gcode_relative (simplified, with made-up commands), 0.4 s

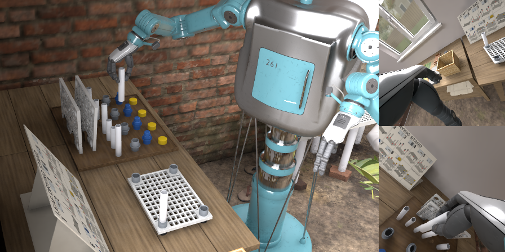R 368 -506 282, -1 0 -100, 86 -52 -1, 14, tips 15 28 124, 21 58 126, 4 56 126. L 387 272 310, 0 0 -100, -100 0 0, 96, tips 15 12 123, 21 -106 124, 4 -106 125. Base. Camera 1481 524 1037, -71 -46 -53, -58 81 7

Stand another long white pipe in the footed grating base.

T1 G91 G1 X32.9 Y105.1 Z-7.8 A0.2 B0.6 C14.0 S0.0
